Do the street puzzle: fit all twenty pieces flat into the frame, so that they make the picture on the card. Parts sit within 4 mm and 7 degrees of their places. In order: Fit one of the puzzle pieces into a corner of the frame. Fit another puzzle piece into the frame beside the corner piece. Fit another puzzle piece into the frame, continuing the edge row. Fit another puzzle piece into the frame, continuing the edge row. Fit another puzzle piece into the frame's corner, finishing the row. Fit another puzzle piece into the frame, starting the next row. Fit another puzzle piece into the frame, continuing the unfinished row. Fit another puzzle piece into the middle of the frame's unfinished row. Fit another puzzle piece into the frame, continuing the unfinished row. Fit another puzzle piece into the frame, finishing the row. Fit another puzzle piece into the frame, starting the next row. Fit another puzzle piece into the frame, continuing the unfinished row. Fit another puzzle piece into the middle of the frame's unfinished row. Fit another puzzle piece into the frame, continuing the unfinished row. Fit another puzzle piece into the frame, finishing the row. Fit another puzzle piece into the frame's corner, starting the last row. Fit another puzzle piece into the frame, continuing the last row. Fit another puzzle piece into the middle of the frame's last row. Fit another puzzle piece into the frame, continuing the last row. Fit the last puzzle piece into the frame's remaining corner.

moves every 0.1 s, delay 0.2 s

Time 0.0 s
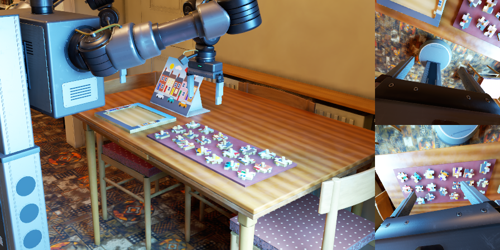C520 R518601605500600500426500568110e538524549 L436595645500600500573500432110e409503696

hold
R500498500 L500499500
R500495500e500495500 L500495500e500495500
R500489500e500489500 L500489500e500489500
R499484500e500483500 L499483500e500483500
R499479500e500480500 L499479500e500479500
R499474500e500476500 L499474500e499475500
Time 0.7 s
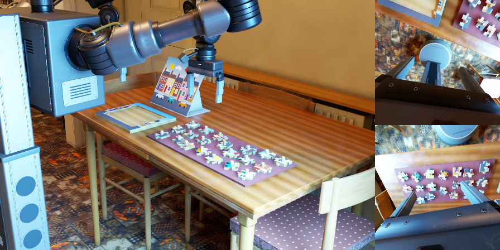C520 R518599605500600500426500568110e538522549 L436593645500600500573500432110e409501696

R500470500e499473499 L500470500e497472500
R500472500e499474499 L500472500e498474500
R500475500e500476500 L500476500e499477500
R500477500e500477500 L500478500e500478500
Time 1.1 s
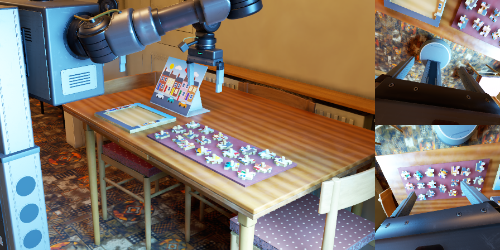C520 R518590605500600500426500568110e538513549 L436584645500600500573500432110e408492696

R500479500e500478500 L500479500e501478500
R500478500e500477500 L500477500e500477500
R499478500e500478500 L499478500e501478500
R500476500e500477500 L500477500e500477500
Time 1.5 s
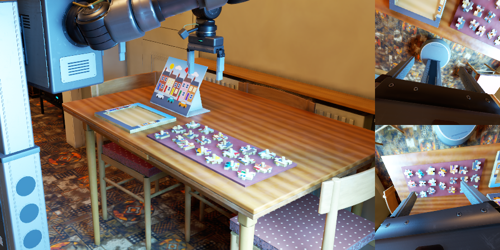C520 R518580605500600500426500568110e537504548 L436574645500600500573500432110e408483696

R500478500e500478500 L500478500e501478500
R500477500e500477500 L500477500e500477500
R500478500e500477500 L500478500e500477500
R500476500e500477500 L500477500e500477500
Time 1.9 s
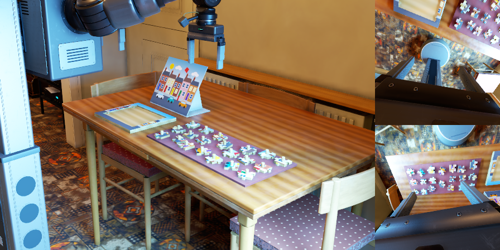C520 R518572605500600500426500568110e537495548 L436566645500600500573500432110e408474696

R499476500e500477500 L499476500e500477500
R499477500e500477500 L499476500e500477500
R499478500e500478500 L499478500e500477500
R500477500e500477500 L500477500e500477500
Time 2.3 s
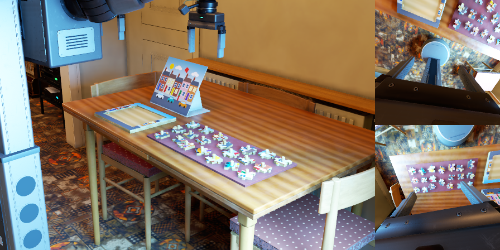C520 R518562605500600500426500568110e537486548 L436556645500600500573500432110e408465696

R500477500e500477500 L500477500e501477500
R500476500e500476500 L500476500e501477500
R500476500e500476500 L500476500e501476500
R500477500e500477500 L500478500e501477500
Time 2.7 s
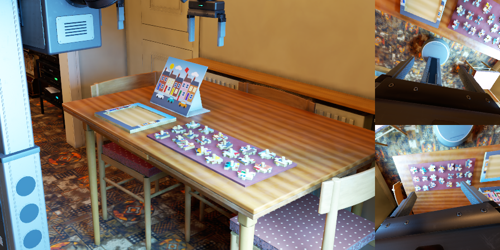C520 R518554605500600500426500568110e537477548 L436548645500600500573500432110e408456696

R500482500e501480501 L500483500e503480500
R500488500e501485501 L500488500e503486500
R500494500 L500493500
hold
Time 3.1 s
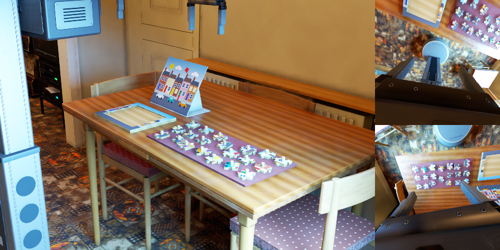C520 R518545605500600500426500568110e538468549 L436539645500600500573500432110e409447696

hold
hold
hold
B501500504
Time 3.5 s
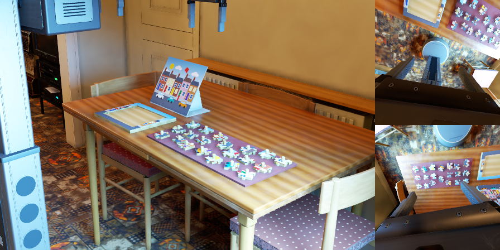C520 R518544605500600500426500568110e538466549 L436538645500600500573500432110e409445696

B503500513
B506500527
R500500503 B509500540
R499500504 L499501503 B512501551
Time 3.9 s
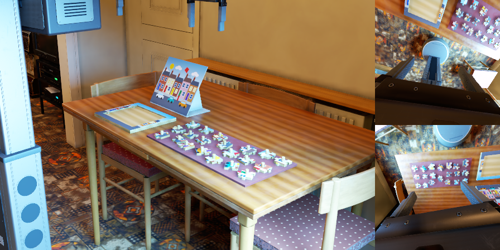C520 R518544608500600500425500566110e538466551 L435537646500600500575500434110e408445697

B514501560
B516501568
R499499501 B517501575
L498499500 B518501579
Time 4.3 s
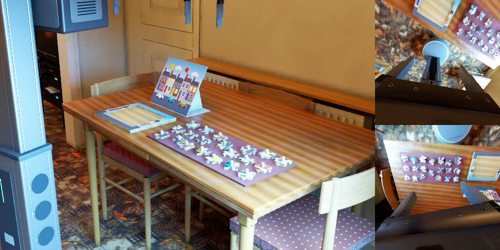C520 R516544632500600500416500554110e544466576 L428538657500600500584500446110e395445702

B519501581
B519501581
B518501580
B517501574
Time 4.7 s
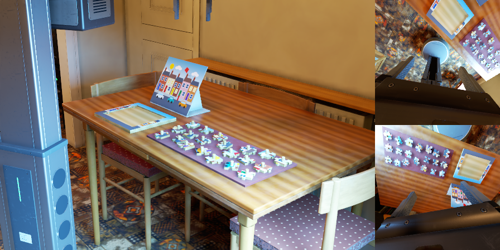C520 R506544666500600500406500534110e546466616 L414538670500600500594500466110e373445706

B516501568
B514501560
B511501548
R501500498 B509501537
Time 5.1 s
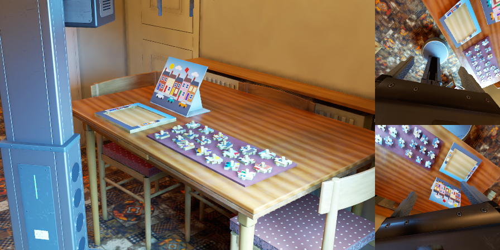C520 R489544694500600500401500513110e539466655 L399538679500600500599500487110e350445706

L502500499 B506500524
B503500511
R502499497
R502499497 L502499498
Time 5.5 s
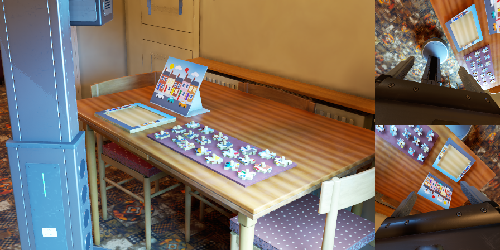C520 R480544706500600500400500504110e532466675 L392538683500600500600500496110e339445704

hold
hold
hold
hold
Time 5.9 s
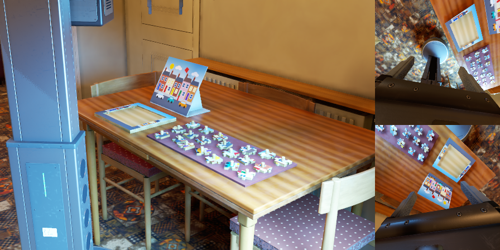C520 R481544705500600500400500504110e532466676 L393537682500600500600500496110e339446704

R499501500
R499504499500499501500
R497508498499499503500
R495514497498498504500
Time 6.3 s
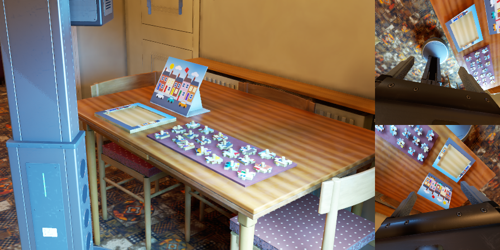C520 R480544706500600500400500504110e532466676 L392538682500600500600500496110e339445704

R492519496497498506500
R490524495497497507500
R487529493497497509500
R486533491497497511500
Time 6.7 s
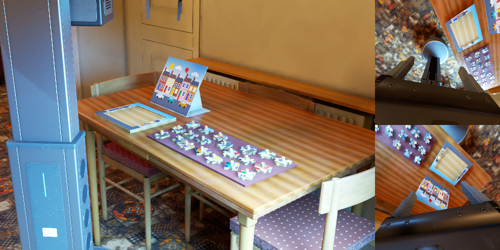C520 R478550704494600497400494501110e533470676 L392538682500600500600500496110e339445704

R485536489496498512500
R485539486496498513500
R484541484497498514500
R484543482498500514500
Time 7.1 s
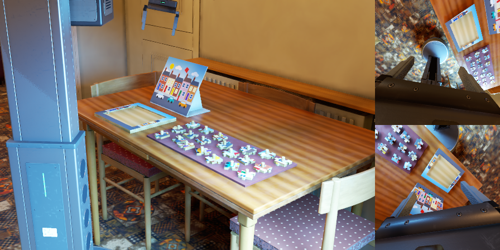C520 R473563701480598492402480498110e537481675 L392538682500600500600500496110e339445704

R485544480498501514500
R487544477498503514500
R489544474499505514500
R492545472500506513500
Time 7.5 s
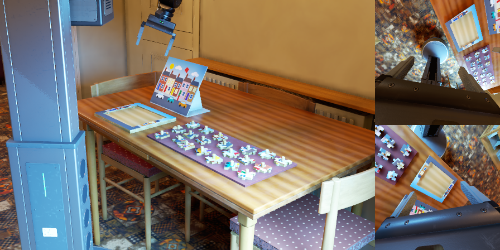C520 R467580694463592488407462499110e541495671 L392538682500600500600500496110e339445704

R496545470500508511500
R501544468501509509500
R506542465501510506500
R511542462501511503500e513522458
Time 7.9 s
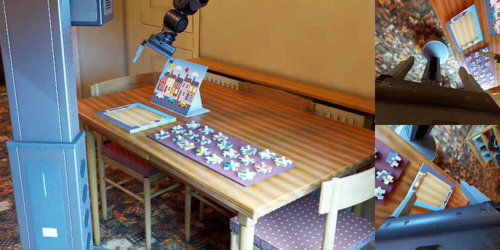C520 R464597683448585491415448507110e546508661 L392538682500600500600500496110e339445704

R516540459501512501500e511518457
R522538457501512499500e511512456
R528535454501511496500e510505458
R534533451501511493500
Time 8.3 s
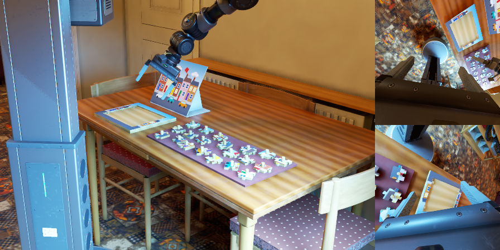C520 R468613669444583500419444518110e550517646 L392537682500600500600500496110e339445704

R537528449500510491500
R540524447500509489500
R542519446499507488500
R545514445498506487500
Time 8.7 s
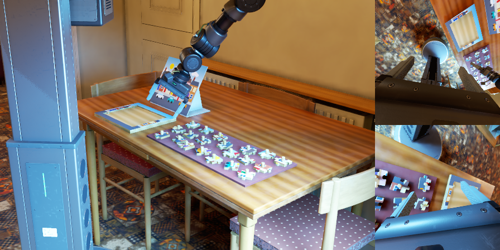C520 R481625650452587508417452529110e553518631 L392538682500600500600500496110e339445704

R546509447498505486500
R545504448498503486500
R543500451497502486500
R542497453497501487500
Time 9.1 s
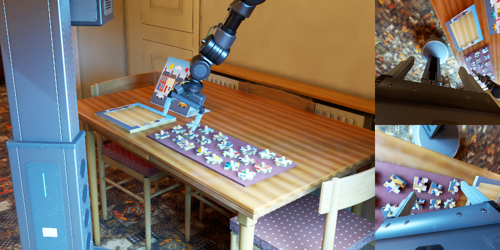C520 R498631629469595509413468537110e555513621 L392538682500600500600500496110e339445704

R539494457497501487500
R536492462497500488500
R532490467497499489500
R527491472497499491500
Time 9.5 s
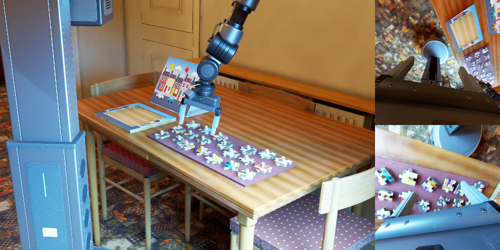C520 R514629611486599505409485539110e556507615 L392538682500600500600500496110e339445704

R523491477497499493500
R517493482498499495500
R512494488499499496500
R507497493499500497500
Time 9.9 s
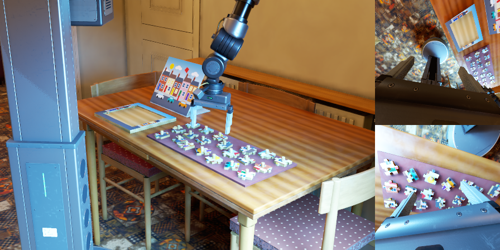C520 R524626600497600501408497538110e557502612 L392538682500600500600500496110e339445704

hold
hold
hold
hold
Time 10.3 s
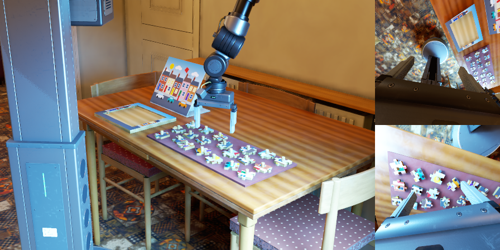C520 R527625598500600500407500538110e557500612 L392538682500600500600500496110e339445704

R500504500500500500460
R500509500500500500460
R500513500500500500460
R500514500500500500460
R500516500500500500460
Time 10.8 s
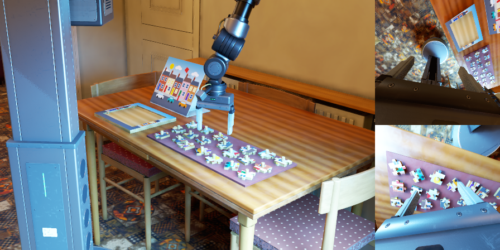C520 R527627598500600500407500538087e557502612 L392538682500600500600500496110e339445704

R500516500500500500460
R499517501
R500518501
R499519500
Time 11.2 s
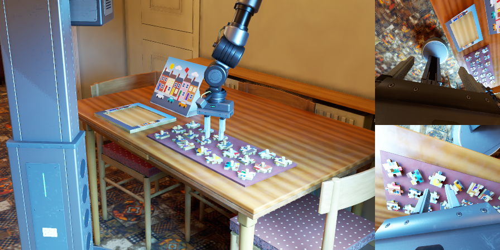C520 R527633598500600500407500538030e556508614 L392538682500600500600500496110e339445704

R500519500
R500519500
R500519500
R500519500
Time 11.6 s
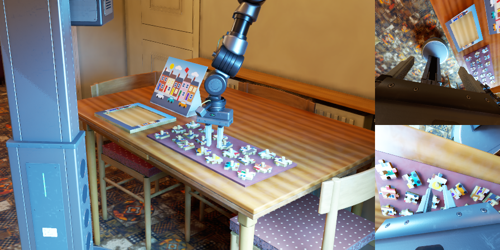C520 R527640598500600500407500538026e555515615 L392538682500600500600500496110e339445704

R500518500
R499516500
R499513500
hold
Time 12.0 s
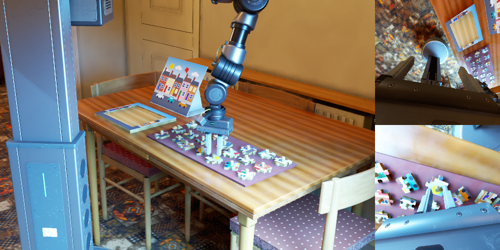C520 R527648598500600500407500538026e553522616 L392538682500600500600500496110e339445704

R500503500
hold
hold
hold
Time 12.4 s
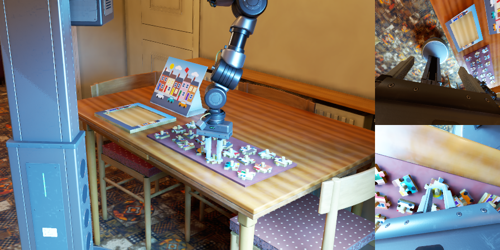C520 R527650598500600500407500538026e552525617 L392538682500600500600500496110e339445704

R500499500500500500474
hold
hold
hold
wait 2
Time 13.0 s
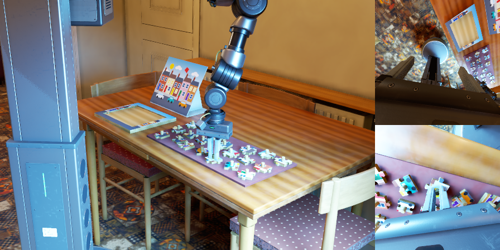C520 R527650598500600500407500538010e552525617 L392538682500600500600500496110e339445704

R500495500
R500487500
R499481503
R497480508
R494484518500499500500
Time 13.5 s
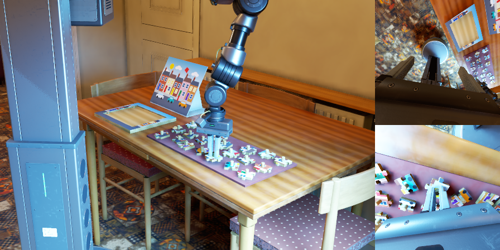C520 R527647598500600500407500538010e553523616 L393538682500600500600500496110e339445704

R492490530
R488494545500499500500
R484496558500499500500
R481497566500498500500
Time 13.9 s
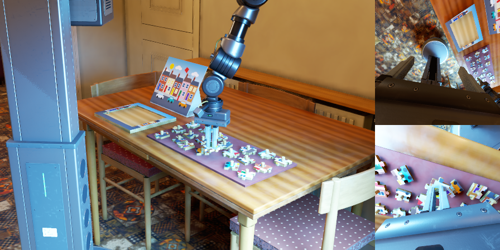C520 R525642606500600500407500537010e554517617 L392538682500600500600500496110e339445704

R479498570500498500500e497508527
R477498571500498500500
R474498572500498500500
R473498569499498500500
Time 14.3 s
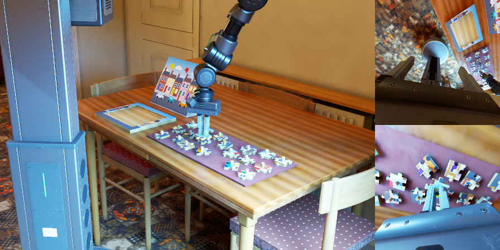C520 R517641632500600500406500535010e554517623 L392538682500600500600500496110e339445704

R471499568499498500500
R469499566500498500500e479521550
R466499565500498499500
R464499564500498499500
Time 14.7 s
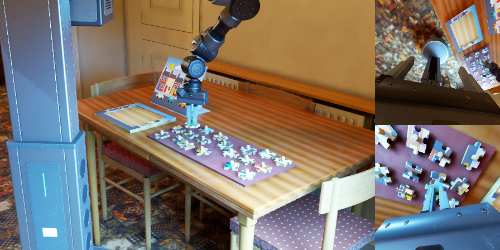C520 R507640659499600500405499532010e550525638 L392538682500600500600500496110e339445704

R461500563500498500500
R459500561500498500500
R457500559500497500500e458513552
R454501558e454510552
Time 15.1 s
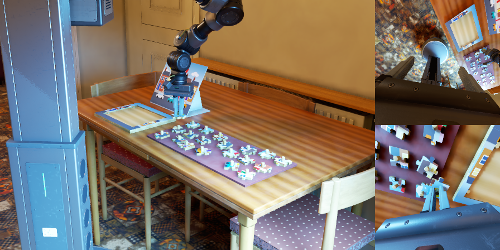C520 R493640684500600500405500530010e539532659 L392538682500600500600500496110e339445704

R452502556500498500500
R450502555500498500500
R448501555
R448501552500498499500
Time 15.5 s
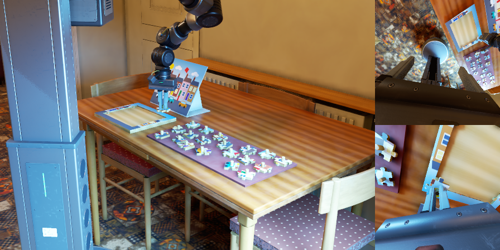C520 R475641707499600500404500527010e522537678 L392538682500600500600500496110e339446704

R448501550501498499500
R452502545501498500500
R459502538e443499522
R470502529501499500500
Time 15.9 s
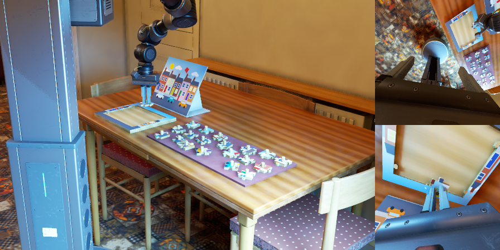C520 R456641727500600500403500524010e499540693 L392538682500600500600500496110e339445704

R480502520
R489506510500499500500
R495509504
R499511500
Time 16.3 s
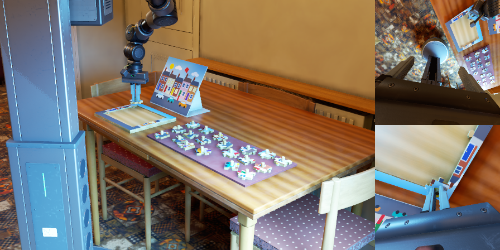C520 R444642738500600500403500523010e480540700 L392538682500600500600500496110e339445704

R500511500
R501508500
hold
hold
